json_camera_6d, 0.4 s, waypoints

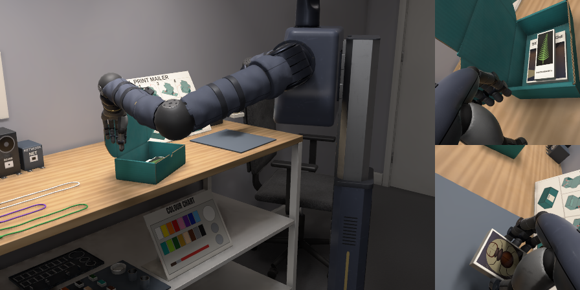R 72 -142 2094, 1 96 28, -80 17 -58, 52, tips 16 15 124, 21 82 125, 4 82 125, -13 81 122, -28 78 109. L -295 -5 1476, 0 96 28, 18 27 -95, 62, tips 15 -9 124, 21 -85 125, 4 -85 125, -12 -86 122, -28 -88 109. Base. Camera 1418, -1 -96 -28
{"right": {"position": [0.072, -0.142, 2.094], "rotation": [0.602, 0.218, -0.768, -0.798, 0.173, -0.577], "gripper": 0.052, "thumb": [0.016, 0.015, 0.124], "index": [0.021, 0.082, 0.125], "middle": [0.004, 0.082, 0.125], "ring": [-0.013, 0.081, 0.122], "little": [-0.028, 0.078, 0.109]}, "left": {"position": [-0.295, -0.005, 1.476], "rotation": [0.984, -0.053, 0.169, 0.178, 0.271, -0.946], "gripper": 0.062, "thumb": [0.015, -0.009, 0.124], "index": [0.021, -0.085, 0.125], "middle": [0.004, -0.085, 0.125], "ring": [-0.012, -0.086, 0.122], "little": [-0.028, -0.088, 0.109]}, "base": [0.000, 0.000, 0.000]}

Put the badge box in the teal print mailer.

{"right": {"position": [0.023, -0.151, 2.029], "rotation": [0.328, 0.262, -0.908, -0.945, 0.101, -0.312], "gripper": 0.037, "thumb": [0.015, 0.039, 0.119], "index": [0.021, 0.067, 0.123], "middle": [0.004, 0.074, 0.124], "ring": [-0.012, 0.078, 0.121], "little": [-0.028, 0.078, 0.109]}, "left": {"position": [-0.296, -0.005, 1.476], "rotation": [0.984, -0.053, 0.170, 0.178, 0.271, -0.946], "gripper": 0.062, "thumb": [0.015, -0.009, 0.124], "index": [0.021, -0.085, 0.125], "middle": [0.004, -0.086, 0.125], "ring": [-0.012, -0.085, 0.122], "little": [-0.028, -0.090, 0.109]}, "base": [0.000, 0.000, 0.000]}
